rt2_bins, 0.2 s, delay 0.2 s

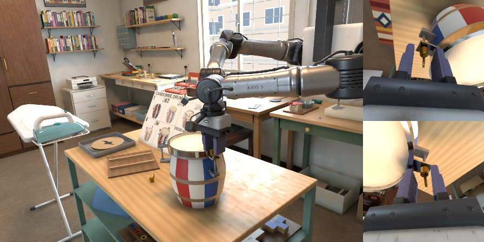R 585 51 229, 0 0 -100, -29 -96 0, 26. L 651 246 228, -1 0 -100, 43 -90 0, 32. Base. Camera 895 944 536, -20 -94 -29, -97 23 -7

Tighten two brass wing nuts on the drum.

0 128 128 128 128 128 219 129 128 128 128 129 129 220 132 128 128 128
